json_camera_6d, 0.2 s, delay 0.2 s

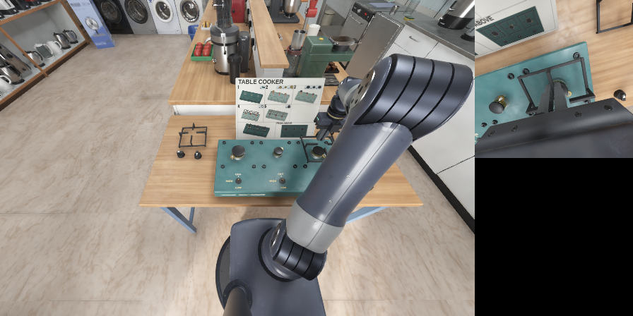R 363 -90 688, 0 57 82, 100 0 0, 5. Base. Head 0 55. Camera 656, 0 -57 -82
{"arm": {"position": [0.363, -0.090, 0.688], "rotation": [0.002, -0.824, 0.567, 1.000, 0.000, -0.004], "gripper": 0.005}, "base": [0.000, 0.000, 0.000], "head": [-0.002, 0.959]}

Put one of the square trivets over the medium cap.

{"arm": {"position": [0.363, -0.087, 0.692], "rotation": [0.002, -0.822, 0.569, 1.000, 0.001, -0.003], "gripper": 0.000}, "base": [0.000, 0.000, 0.000], "head": [-0.001, 0.957]}
